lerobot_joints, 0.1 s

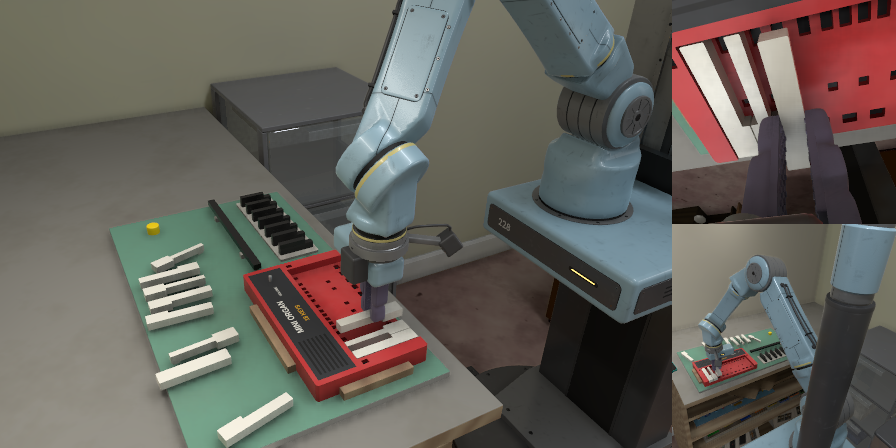R joints -3 41 16 105 -29 41 19, 550 126 61, 0 0 -100, 2 -100 0, 12. Torso joints 524. Base. Camera 855 626 514, -39 -78 -49, -90 44 0
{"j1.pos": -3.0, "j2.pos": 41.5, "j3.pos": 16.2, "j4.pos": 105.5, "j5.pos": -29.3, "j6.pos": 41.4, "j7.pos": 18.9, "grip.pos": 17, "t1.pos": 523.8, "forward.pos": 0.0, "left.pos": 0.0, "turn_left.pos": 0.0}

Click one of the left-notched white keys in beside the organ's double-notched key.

{"j1.pos": -3.0, "j2.pos": 41.7, "j3.pos": 16.0, "j4.pos": 105.5, "j5.pos": -29.3, "j6.pos": 41.1, "j7.pos": 19.1, "grip.pos": 0, "t1.pos": 523.8, "forward.pos": 0.0, "left.pos": 0.1, "turn_left.pos": 0.0}
